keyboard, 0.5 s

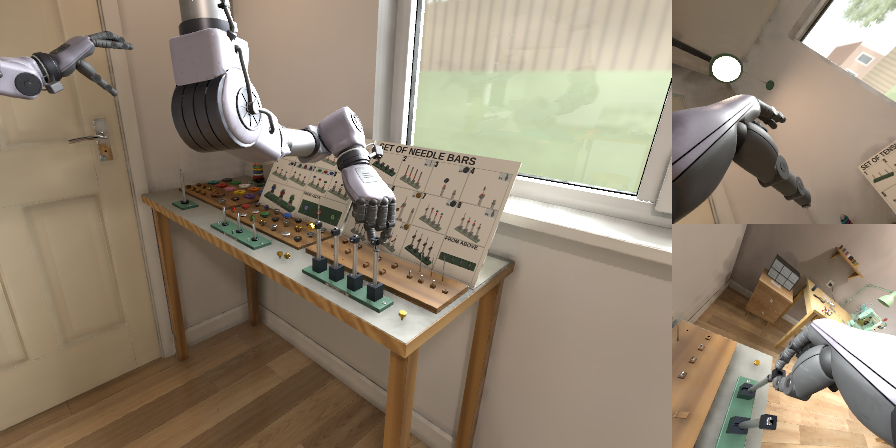R 81 285 687, 1 100 -6, 50 -6 -86, 2, tips 14 34 124, 21 58 125, 5 44 65, -12 42 58, -28 39 53. L -531 -15 1014, 48 37 79, -32 92 -24, 96, tips 15 12 123, 26 -105 124, 5 -106 125, -16 -106 122, -40 -102 103. Base. Camera 434, 0 35 94, 100 -1 0

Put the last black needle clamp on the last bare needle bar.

R> f1 w1 x2 thumb -1 -3 1 index -1 3 0 middle 0 0 2 ring 0 0 2 little 0 -1 2
